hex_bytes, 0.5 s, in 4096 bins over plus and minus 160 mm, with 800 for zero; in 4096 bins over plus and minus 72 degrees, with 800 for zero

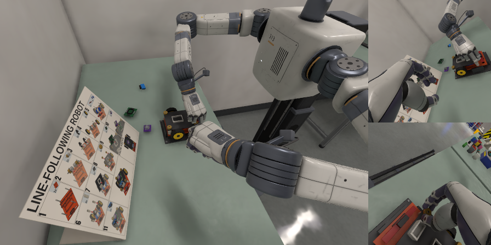R 77 573 537, 0 100 1, 51 1 -86, 10, tips 15 33 124, 24 56 125, 7 60 125, -9 41 57, -21 41 52. L 63 400 283, -21 94 27, 56 34 -75, 26, tips 15 -26 125, 24 -67 125, 7 -67 126, -10 -40 66, -21 -39 60. Base. Camera 657, 3 73 68, 100 -4 0

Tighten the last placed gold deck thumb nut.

7FD80080680580BBDDFFF8008008008008008008008008007F981F7EC800800800800800800800800800BBB800800800800800800800800800800800800800800800800800800
